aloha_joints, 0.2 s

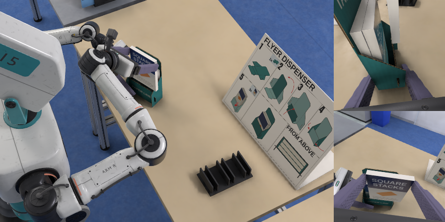R joints 95 -3 -74 101 -131 90 71, 470 174 237, 68 37 -63, 48 -88 0, 104. L joints 6 59 -5 111 -85 62 -44, 471 239 25, 40 -68 -62, -86 -50 0, 58. Torso joints 316. Base. Camera 99 -971 1573, 22 55 -80, 92 -39 -1
[0.106, 1.025, -0.096, 1.939, -1.486, 1.074, -0.767, 0.45, 1.658, -0.058, -1.286, 1.767, -2.286, 1.576, 1.238, 0.82, 0.316, 0.000, 0.000, 0.000]

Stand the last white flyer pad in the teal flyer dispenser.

[0.108, 1.020, -0.101, 1.928, -1.481, 1.080, -0.777, 0.42, 1.661, -0.119, -1.297, 1.716, -2.299, 1.560, 1.242, 0.77, 0.316, 0.000, 0.000, 0.000]
